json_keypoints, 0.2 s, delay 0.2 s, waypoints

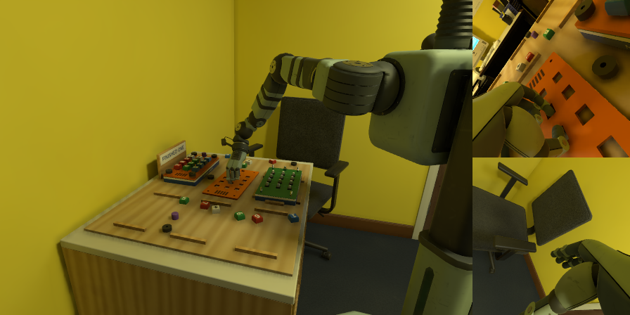R 460 -249 245, 0 0 -100, 100 -10 0, 81, tips 13 -10 103, 18 89 104, 3 90 105, -11 90 102. L 450 391 11, 0 0 -100, 85 -52 0, 9, tips 13 -24 91, 15 -53 92, 6 -37 55, -8 -36 49. Base. Camera -449 585 433, 92 -21 -33, -23 -97 0
{"right": {"points": [459.8, -249.0, 364.9, 409.7, -243.8, 244.9, 509.9, -253.6, 244.9], "thumb": [12.5, -10.4, 103.3], "index": [17.7, 89.0, 104.3], "middle": [3.3, 89.6, 105.3], "ring": [-10.5, 89.9, 102.2]}, "left": {"points": [449.9, 390.4, 131.0, 462.3, 383.4, 11.0, 438.0, 398.4, 11.0], "thumb": [12.9, -23.7, 91.1], "index": [14.6, -52.5, 92.1], "middle": [5.5, -37.1, 55.5], "ring": [-8.4, -35.5, 49.3]}, "base": [0.0, 0.0, 0.000]}

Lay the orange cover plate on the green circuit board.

{"right": {"points": [459.3, -248.5, 364.9, 409.3, -244.2, 244.8, 509.6, -252.8, 244.9]}, "left": {"points": [446.8, 386.0, 168.5, 456.1, 381.5, 48.5, 439.1, 392.0, 48.5], "thumb": [16.9, -42.7, 81.3], "index": [18.9, -35.3, 81.2], "middle": [5.5, -37.5, 56.2], "ring": [-8.4, -35.7, 47.9]}, "base": [0.3, 0.5, -0.001]}
